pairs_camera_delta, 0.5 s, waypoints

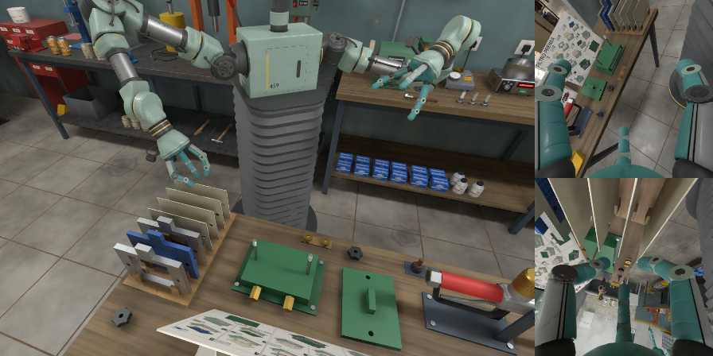R -208 -5 814, 52 79 33, 54 -60 59, 44, tips 0 -30 147, 26 15 146, -26 15 146. L 378 -240 800, -70 71 11, -48 -58 66, 142, tips 0 82 147, 71 -41 147, -71 -41 147. Base. Camera 747, 0 -75 -66

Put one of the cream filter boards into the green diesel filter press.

R: position x=-44 y=-2 z=+51 rotation rx=+1.0 ry=-16.9 rz=-3.5 grip=+1 thumb thumb_x=+0 thumb_y=+0 thumb_z=+0 index index_x=+1 index_y=+0 index_z=+1 middle middle_x=-1 middle_y=+0 middle_z=+1 | L: position x=+0 y=+0 z=-1 rotation rx=+0.0 ry=+0.0 rz=-0.1 | base forward=+0 left=+0 turn_left=+0.0
